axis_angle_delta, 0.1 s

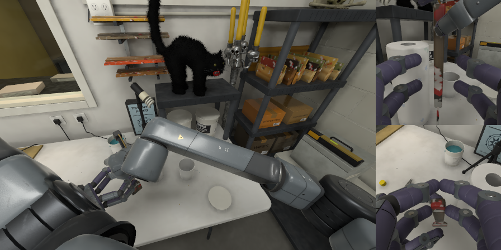R 275 427 1092, 15 76 -63, 98 -19 0, 0, tips 22 -6 175, 22 10 176, -22 19 176, -22 -19 175. L 266 425 1002, 98 -19 0, -19 -98 0, 50, tips 22 35 176, 22 -34 176, -22 -35 176, -22 35 176. Head 32 38. Camera 123 47 1509, 67 42 -61, 53 -85 0

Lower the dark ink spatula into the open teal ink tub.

right position: 0.0 0.0 0.0; gripper: 0.0; thumb: 0.0 0.2 -0.1; index: 0.0 -0.3 -0.1; middle: 0.0 -0.4 -0.1; ring: 0.0 0.4 -0.1
left position: 0.3 0.0 0.0; rotation: 0.21 0.89 -0.40 0.1; gripper: 5.0; thumb: 0.0 0.0 0.0; index: 0.0 0.0 0.0; middle: 0.0 0.0 0.0; ring: 0.0 0.0 0.0
head: 0.0 0.1
